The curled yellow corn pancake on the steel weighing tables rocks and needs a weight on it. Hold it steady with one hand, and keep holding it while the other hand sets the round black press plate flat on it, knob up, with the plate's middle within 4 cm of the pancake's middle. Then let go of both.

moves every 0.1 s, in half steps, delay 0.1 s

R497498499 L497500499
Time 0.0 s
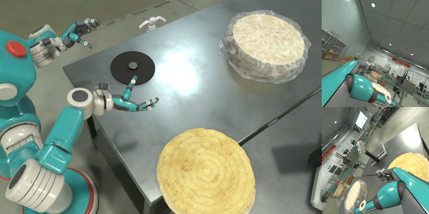C557 R502641349565490575572540443063t510492581i514569582m503570583r492570580l481569568e450637285 L464638394598490481485536408063t510508581i514431582m503430583r492430580l481431568e413677425

R496502490496498500500 L500504507499500503500
R493510478488494500500 L507512519501500506500
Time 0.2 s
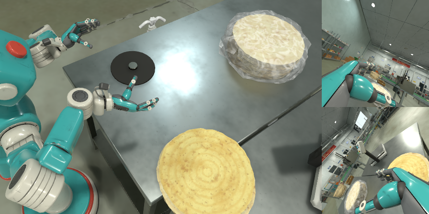C557 R502641349565490575572540443063t510492581i514569582m503570583r492570580l481569568e450637285 L464639394598490480485536408063t510508581i514431582m503430583r492430580l481431568e413677425

R493518462481488500500 L516524533503500512500
R492526449474484500500 L522534543503500520500
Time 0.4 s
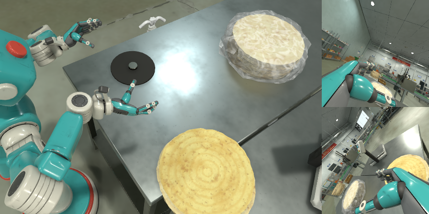C557 R502643346563494577573537443063t510492581i514569582m503570583r492570580l481569568e450639283 L466640397598493480484536408063t510508581i514431582m503430583r492430580l481431568e412678426

R492534441467480500500 L526542552503502524500
R492542439462478500500e477574444 L530548559505502527500
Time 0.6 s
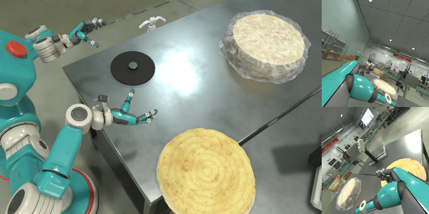C557 R501647339556505582578529445063t510492581i514569582m503570583r492570580l481569568e448650273 L469646403598504480480536409063t510508581i514431582m503430583r492430580l481431568e406682428

R493548443460474499500e455550458 L529552562505502530500
R495554447460474499500 L526552561506502532500
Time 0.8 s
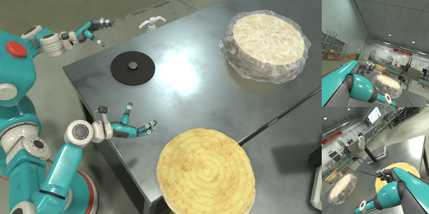C557 R501651335551514585582523447063t510492581i514569582m503570583r492570580l481569568e447654270 L472650408597512479476536410063t510508581i514431582m503430583r492430580l481431568e404682429

R500562458460476499500 L526554561507502534500
R507568474460476499500 L525556560507500534500e483494506
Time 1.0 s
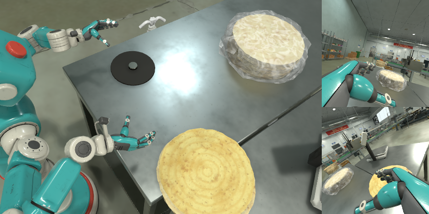C557 R500660329541530586588514454063t510492581i514569582m503570583r492570580l481569568e437657266 L476658416594527479470534411063t510508581i514431582m503430583r492430580l481431568e399683431

R515570493460476499500 L524558558505500535500e489490505
R518570510458476500500 L522558557506502536500
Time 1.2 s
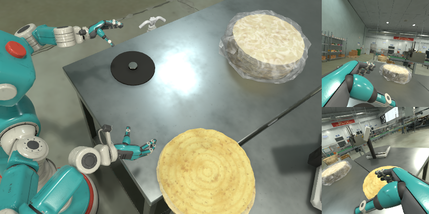C557 R501665328535539585591509459063t510492581i514569582m503570583r492570580l481569568e436657266 L478663421591536479467533411063t510508581i514431582m503430583r492430580l481431568e398683431

R520568525458476500500 L519560557507502538500
R522564536458474500500 L517562553506502541500
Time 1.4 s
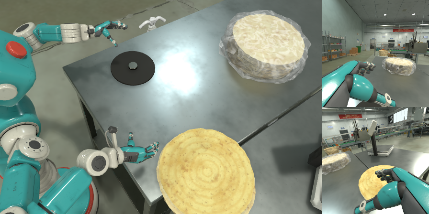C557 R503673329527552581594504466063t510492581i514569582m503570583r492570580l481569568e439656267 L480670427585548480462530412063t510508581i514431582m503430583r492430580l481431568e397682432

R522558543457474499500 L513566548508502542500
R523556549455474500500 L511568545508502542500
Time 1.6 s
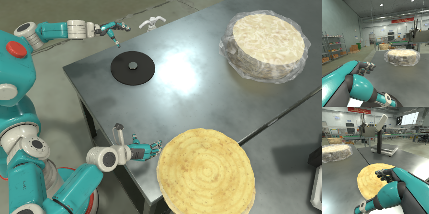C557 R506680333520564574597499475063t510492581i514569582m503570583r492570580l481569568e446657269 L482677433577561480457526413063t510508581i514431582m503430583r492430580l481431568e398681431

R520548547460476499500 L507562538507502538500
R518540533468482498500e580648545 L504554528507502534500
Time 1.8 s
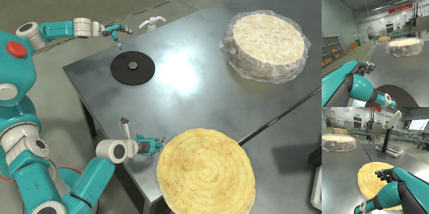C557 R509688340512578562599495487063t510492581i514569582m503570583r492570580l481569568e460668274 L484686438564575482452520415063t510508581i514431582m503430583r492430580l481431568e401681431

R513534525474484500500e561642561 L501548521506500529500
R511534533472482501500e550598573 L500550519505500530500
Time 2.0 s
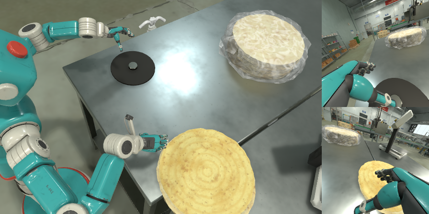C557 R511691342510582557599494491063t510492581i514569582m503570583r492570580l481569568e464676276 L484690440557580483450517415063t510508581i514431582m503430583r492430580l481431568e402681430

R514540541467480500500 L497558518505502535500
R514538545467478500500 L495562515506502536500
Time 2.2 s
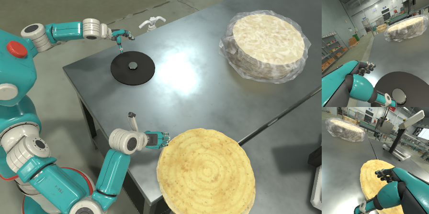C557 R512695345506587548600494499063t510492581i514569582m503570583r492570580l481569568e469687283 L484696442548587484448513415063t510508581i514431582m503430583r492430580l481431568e404681430

R511530540471480499500 L495552508506502532500
R507520526478486499500 L495536503505502523500
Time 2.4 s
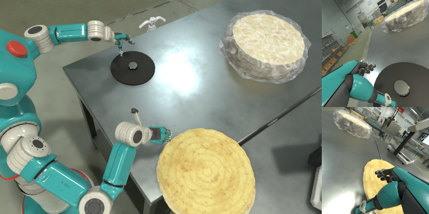C557 R514699350502593538600495507063t510492581i514569582m503570583r492570580l481569568e472691290 L483703444536592486446508416063t510508581i514431582m503430583r492430580l481431568e407681428

R502510511
hold
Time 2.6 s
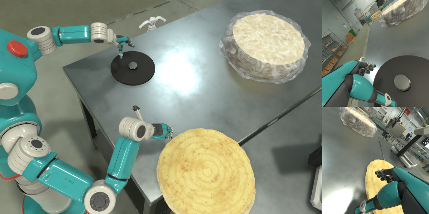C557 R515701352501595531599495512063t510492581i514569582m503570583r492570580l481569568e474692294 L483706444529595487445505417063t510508581i514431582m503430583r492430580l481431568e409681427

L496498498
hold
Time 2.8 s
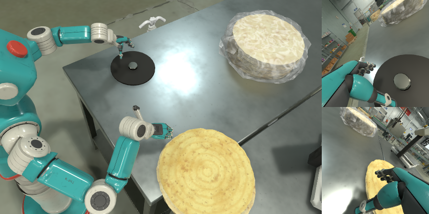C557 R515701352501595531599495512063t510492581i514569582m503570583r492570580l481569568e475692295 L483706444529595487445505417063t510508581i514431582m503430583r492430580l481431568e409681427

hold
R497498499
R496498498 L496498498
hold
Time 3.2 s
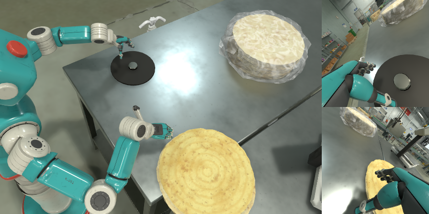C557 R515701352501595531599495512063t510492581i514569582m503570583r492570580l481569568e475692295 L483706444529595487445505417063t510508581i514431582m503430583r492430580l481431568e409681427

L494498499
hold
hold
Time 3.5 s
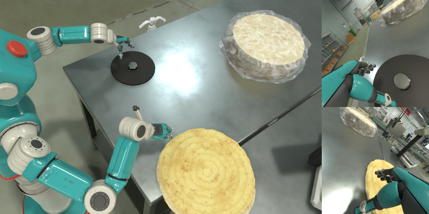C557 R515701352501595531599495512063t510492581i514569582m503570583r492570580l481569568e475692294 L483706444529595487445505417063t510508581i514431582m503430583r492430580l481431568e409681427

L507518489t500497501i500503501m500504500r500504500l500502501
L518538479t500495501i500505501m500505500r500505500l500504502
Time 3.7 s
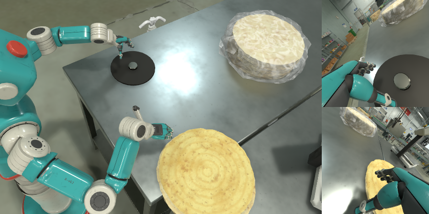C557 R515701352501595531599495512063t510492581i514569582m503570583r492570580l481569568e475692294 L483707444529595487445505417063t510508581i514431582m503430583r492430580l481431568e409681427

R497498499 L522550479m500505500r500505500l500503502
L520550483t500495500i500504500m500504500r500504500
